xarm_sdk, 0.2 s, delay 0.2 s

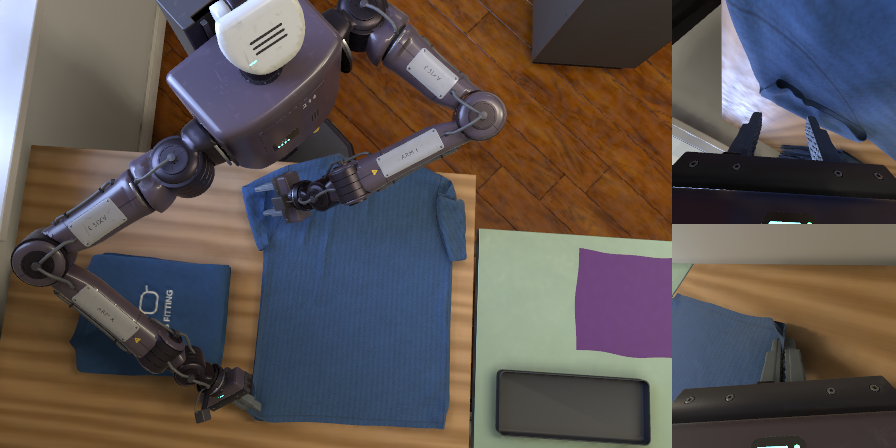R 509 -485 836, 79 8 -60, -20 -90 -39, 3. L 155 -145 857, -52 -51 -68, 85 -36 -38, 51. Base. Camera 439 -178 2074, -10 10 -99, 67 75 1
right.set_servo_cartesian([509.2, -485.3, 835.9, -147.4, -44.1, -36.5])
right.set_gripper_position(21)
left.set_servo_cartesian([155.4, -145.3, 857.5, -150.9, 38.5, 86.1])
left.set_gripper_position(394)
base.move(0.0, 0.0, 0.0)

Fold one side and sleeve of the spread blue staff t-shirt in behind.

right.set_servo_cartesian([509.3, -485.5, 835.9, -147.4, -44.1, -36.6])
right.set_gripper_position(1)
left.set_servo_cartesian([146.5, -143.6, 855.4, -160.7, 44.3, 69.0])
